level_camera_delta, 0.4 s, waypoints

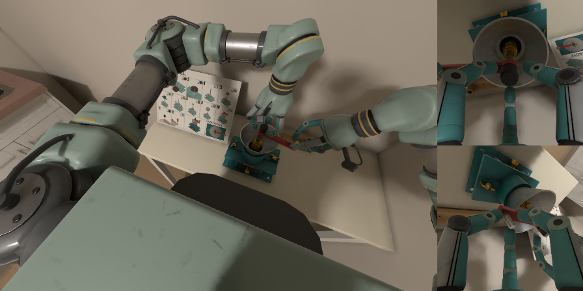R 253 393 252, -48 85 23, -77 -53 36, 26, tips 0 -21 146, 18 10 146, -18 10 146. L 151 380 312, 0 100 0, -100 0 9, 42, tips 0 29 147, 25 -14 146, -25 -15 146. Base. Camera 640, 0 85 53, 100 0 0

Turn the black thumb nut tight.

R500500500500500500488t500505500i494497500m507497500 L500500500500500500467t500489500i492506500m510506500 B500500500
